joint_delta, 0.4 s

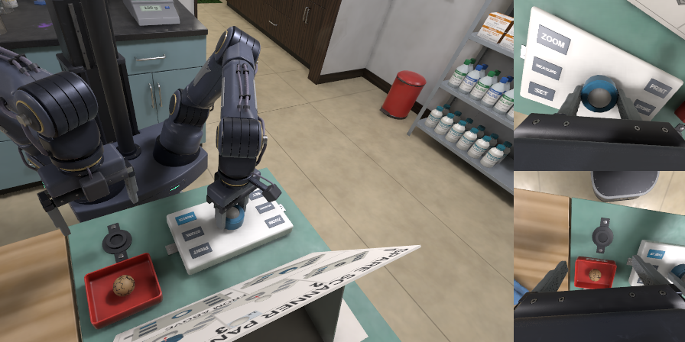R joints -13 9 6 84 -20 94 18, 410 -207 137, 0 0 -100, 0 100 0, 110. L joints -21 40 15 67 -26 86 -135, 510 22 48, 0 0 -100, 11 -99 0, 56. Torso joints 293. Base. Camera 812 -262 597, -47 54 -69, 66 74 12

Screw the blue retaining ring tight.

L522505540499476508315490
